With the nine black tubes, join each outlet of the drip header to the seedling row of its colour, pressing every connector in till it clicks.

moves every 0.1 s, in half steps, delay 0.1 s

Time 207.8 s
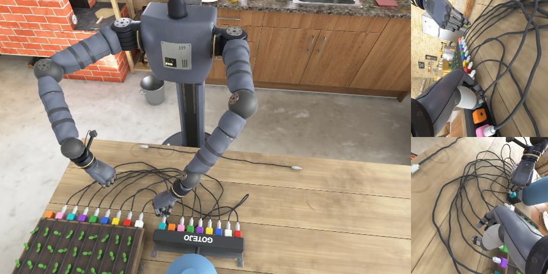C553 R399728369474596502594526477010t515529624i515565625m507543574r490540566l479539560e354642434 L460736334497588453600500494000t518463625i519447626m507455563r490457556l478458551e531639391

R554512568534526512500e522500476
R551512572533526518500e522500478
R547508573531526524500e524502477
R542508576530528528500e526498475
R536506576525528533500e526500477
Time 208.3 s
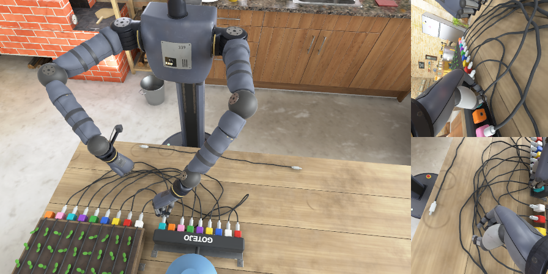C553 R412731389464585537581548468010t515529624i515565625m507543574r490540566l479539560e360643429 L460736334497588453600500494000t518463625i519447626m507455563r490457556l478458551e531639391

R532504575518526537500e531500474
R526502574513524542500e533502475
R518500570506522545500e535498473
R514500565498522545500e535500475
R509498558489520545500e534502477
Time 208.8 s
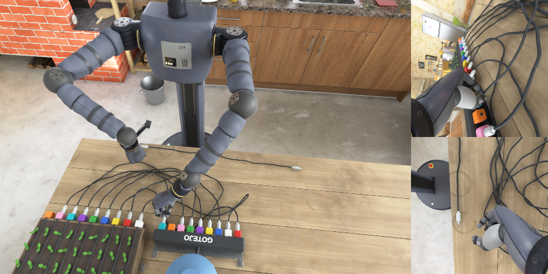C553 R419731409447563557549577460010t515529624i515565625m507543574r490540566l479539560e368643422 L460736334497588453600500494000t518463625i519447626m507455563r490457556l478458551e531639391

R505494550481520545500e536502478
R504492544476518542500e540502477
R504492536469516536500e538498478
R504490528464514533500e536498480
R501488523459514527500
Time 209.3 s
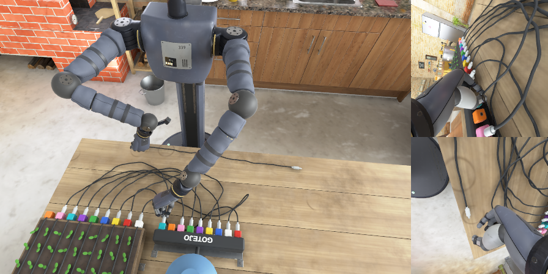C553 R419729421435554554511577437010t515529624i515565625m507543574r490540566l479539560e377643416 L460736334497588453600500494000t518463625i519447626m507455563r490457556l478458551e531639391

R504486519456512521500
R505486514456510514500
R508484508455510508500
R509484506456508504500e530496486
R509484504459506501500e532494487
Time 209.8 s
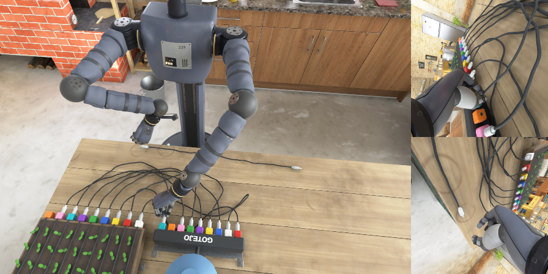C553 R421725424432563537494546411010t515529624i515565625m507543574r490540566l479539560e386643412 L460736334497588453600500494000t518463625i519447626m507455563r490457556l478458551e531639391

R512484503462506497500e529500490
R512484501464506494500e527498492
R512484501467504492500e522500493
R512484501471502491500e520500494
R510486502475502492500e520500494
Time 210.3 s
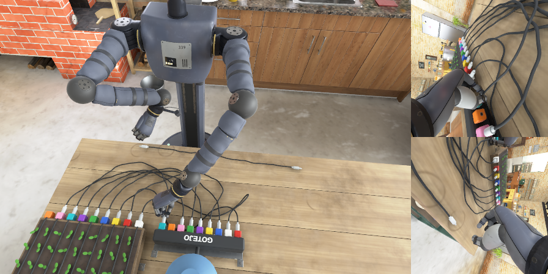C553 R424721424436575517491514401010t515529624i515565625m507543574r490540566l479539560e393642410 L460736334497588453600500494000t518463625i519447626m507455563r490457556l478458551e531639391

R508488500479502491500e515500497
R506490499485502492500e511498498
R504492501489502495500
R504496501493500496500
hold
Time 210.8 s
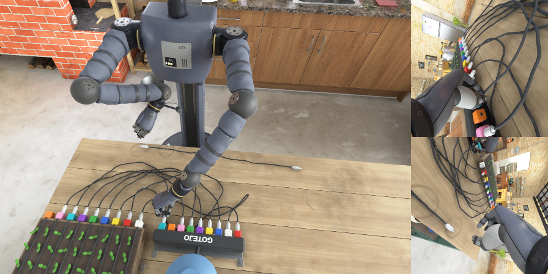C553 R426718423441581505490499401010t515529624i515565625m507543574r490540566l479539560e396642409 L460736334497588453600500494000t518463625i519447626m507455563r490457556l478458551e531639391

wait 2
R500502500 Lt498485495i500515494m500500501l500500501
R500504500 Lt498494497i500506497m500501505r500502504l501502502
R500506500 Lt498504499i499493499m500499507r500503508l501501505
R498506500 L500494498t498507499i499489499m500501509r500502506l501502505
R498506500 L500480502t498507499i498488499m500501507
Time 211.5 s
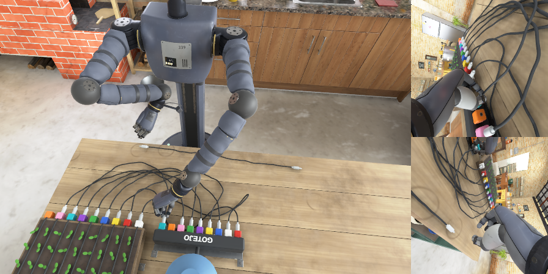C553 R427719423442581505490499400010t515529624i515565625m507543574r490540566l479539560e397643409 L460736334497588453600500494000t517464625i517446626m507456567r490459560l479459553e531640391

R500506502 L504464509t497506500i498492500m500500502r500500502
R501508502 L512452517500496502500t499502500i499498500m500500502r500500502l500500502
R500508500 L526446522497490505500r500500502l500500502
R500506500 L547456529492484508500r500500502
R502506500 L567470536489478510500l500500501e606492523
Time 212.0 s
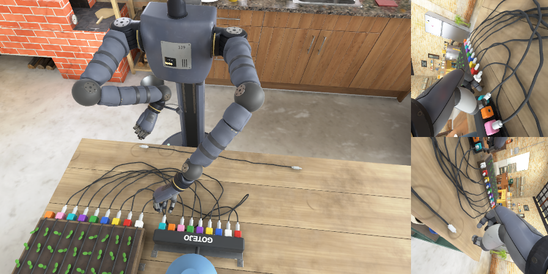C553 R426721423442581505490499400010t515529624i515565625m507543574r490540566l479539560e397644409 L463726337497587451600502497011t515472624i515435625m507456574r490460565l478460558e537630391

R502508500 L585486541489474512500l500500501
R502508500 L595496543489472514500
R500508500 L600504546487470511500
R500510500 L602506547486470509500
R500510500 L601506544486472507500e597540570
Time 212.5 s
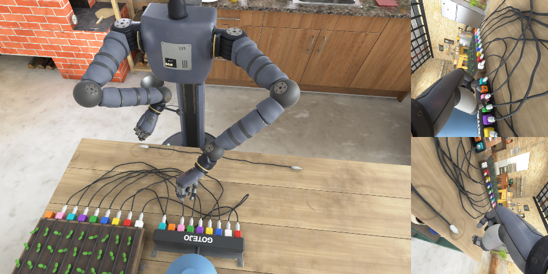C553 R426723423442581505490499400010t515529624i515565625m507543574r490540566l479539560e397646409 L485722347501581442597513520010t515471624i515435625m507457574r490460566l478460559e568637402

R500510502 L601506542488472506500e582528571
R500510502 L599504544489470504500e573524573
R500512500 L599506544489470502500e564518570
R500510500 L599504542491470502500
R500510500 L599506542494470501500
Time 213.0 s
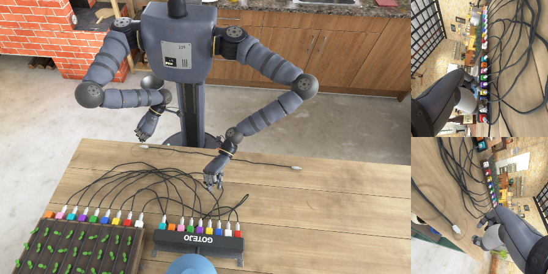C553 R427726423442581505490499400010t515529624i515565625m507543574r490540566l479539560e398648409 L513722358514574435588522543010t515471624i515435625m507457574r490460566l478460559e590645421

R500510500 L599504542494470499500
R500510500 L599504542497470497500
R498510501 L600504540499470498500
R500510500 L598502539500470498500
R500510500 L600502540505470497500
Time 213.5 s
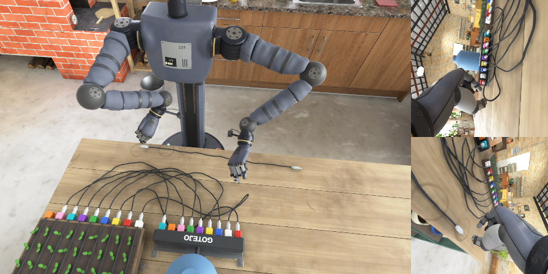C553 R426729423442581505490499400010t515529624i515565625m507543574r490540566l479539560e398650409 L541723369532572438573524565010t515471624i515435625m507457575r490460566l478460559e602645440

R500510500 L600502540507470497500
R500508500 L600504540507470497500
R500508500 L598502539509470498500
R500508500 L600502540510470500500
R500508502 L600502538512470501500
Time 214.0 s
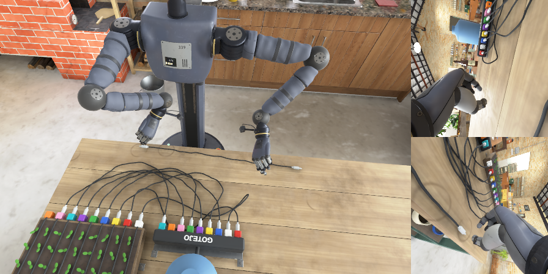C553 R427731423442581505490499400010t515529624i515565625m507543574r490540566l479539560e399651410 L568724381549574453552518583010t515471624i515435625m507457575r490460566l478460559e609639458

R500508502e511500498 L600502538514470501500
R500508500e506502499 L597502535514472503500
R500506498498502501500e504508501 L591504532514474503500
R498506500e502506500 L581512529514476503500
R498506500500500500500 L562526523511480505500
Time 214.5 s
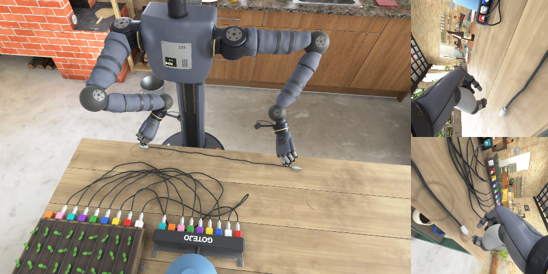C553 R427734423441581505490498401010t515529624i515565625m507543574r490540566l479539560e400653410 L595725391556579476528508596010t515471624i515435625m507457575r490460566l478460559e610633473

R500506500 L545538517509482504500
R500506500 L524542510506488501500
R500506500 L510538502504494501500
R500504500 L502524500
hold
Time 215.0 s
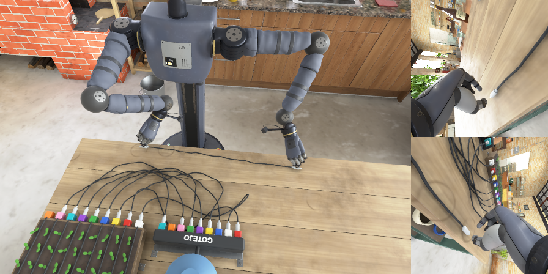C553 R426735423441581505490498401010t515529624i515565625m507543574r490540566l479539560e400653410 L605734395556582490515502599010t515471624i515435625m507457575r490460566l478460559e610634471

hold
hold
hold
R498514500 L500514500
R498528500500498498500 L500528500499500498500
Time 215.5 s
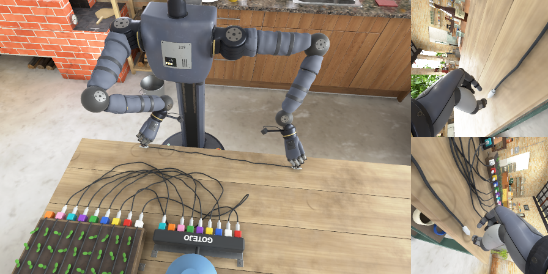C553 R427735423441581505490498401010t515529624i515565625m507543574r490540566l479539560e400654410 L605735396556582490515502599010t515471624i515435625m507457575r490460566l478460559e610635470

R500534500e492528508 L499532498
R500530498e482536514 L499530498499500498500
R498526500e482534514 L500526500
R500520502e487526511 L500520500
R500512500
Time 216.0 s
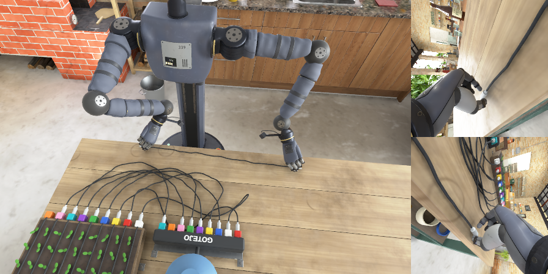C553 R426744423442581504490499400010t515529624i515565625m507543574r490540566l479539560e398662413 L605744395557581489515502599010t515471624i515435625m507457575r490460566l478460559e609638461

R500504500
L500502500t502499500
L500502500
Rt501503500i500496500 Lt502497500i500502500m500500499
Rt501504500 Lt502493499i501506499m500500497r500500498l501500498
Ri501495500 Lt503490498i502509498r500500497
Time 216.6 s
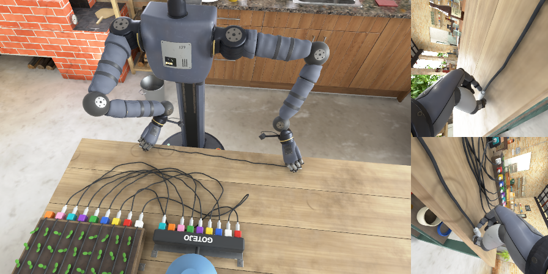C553 R427744423442581504491498400009t514530624i515564626m507543574r490540566l479539560e397663413 L605744395557581489515502599009t513470624i515436625m507457574r490460566l478460559e609639461

Rt501504500i501494500 Lt502491498i501508498m500500497l501499497
Rt501504500i501494500 Lt502495499m500500497r500500497
Rt501504500i501493499 Lt501496499m500500497r500500497l500500498
Rt500502500i501492499 Lm500500497l500500498
Rt501502499i501493498 Lm500500497r500500497l500500498
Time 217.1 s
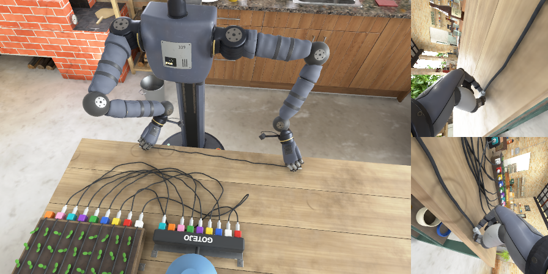C553 R427744423442581504491498400003t515535625i515561626m507543574r490540566l479539560e397662413 L605744395557581489515503599002t514465623i516440624m507456569r490460562l479460555e609639461

Rt501507498i502490497m500500497r500500498l500501498 Li501505499m500500497l500499498
Rt501509497i502489496r500500497l501500497
Ri502489496m500500497l501500497 Lm500500497r500499497l500499498
Rm500500497r500500497l501500497
Rm500500497r500500497
R500502502500500498500i502489497m500500497l500500498 Lt501495499i501505499m500499499r500499499l500500499
